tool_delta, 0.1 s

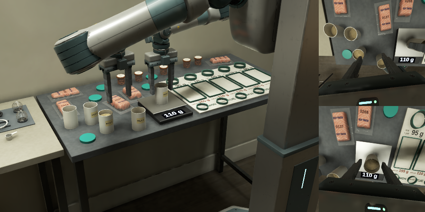R 1 667 1412, 0 100 -1, 88 0 48, 76. L -160 627 1270, 0 100 0, 78 0 62, 76. Base. Camera 761, -1 47 88, 100 1 0

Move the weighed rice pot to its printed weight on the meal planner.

R499500489 L500500500 B500500500
